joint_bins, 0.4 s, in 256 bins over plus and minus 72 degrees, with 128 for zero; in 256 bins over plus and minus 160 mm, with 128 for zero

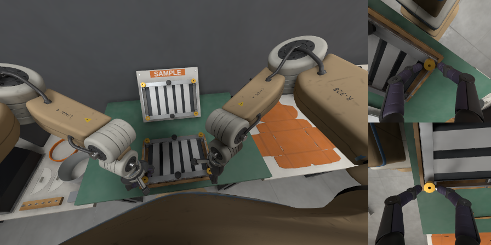R joints 92 6 -120 130 -65 -16 -145, 215 -140 66, 0 0 -100, 99 -11 0, 32, tips 0 -24 146, 0 24 147. L joints 90 7 -116 129 -70 -17 154, 218 137 65, 0 0 -100, -58 81 0, 32, tips 0 25 146, 0 -24 147. Torso joints 607. Base. Camera 89 -10 606, 58 -8 -81, -14 -99 0

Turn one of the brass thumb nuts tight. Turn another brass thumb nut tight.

126 128 127 126 128 127 126 17 128 127 128 128 125 128 126 128 127 126 128 126 127 16 128 126 128 128 131 128 128 128 128 128
